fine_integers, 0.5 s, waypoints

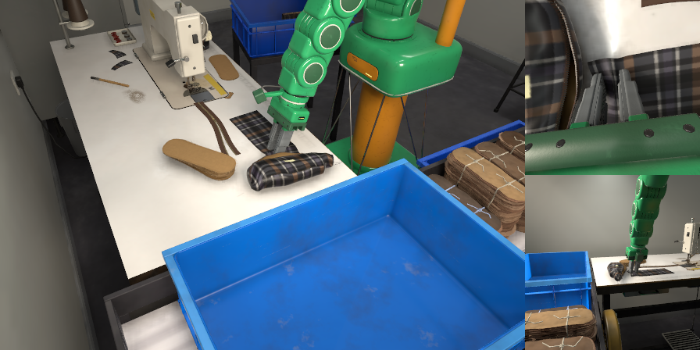R 627 280 778, 31 2 -95, 7 -100 0, 19. Camera 1038 976 1391, -36 -67 -66, -88 47 0
62668,27965,77766,-30878,-1002,-4989,1909

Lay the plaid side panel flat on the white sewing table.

62669,27964,77566,-30876,-1037,-4972,4471
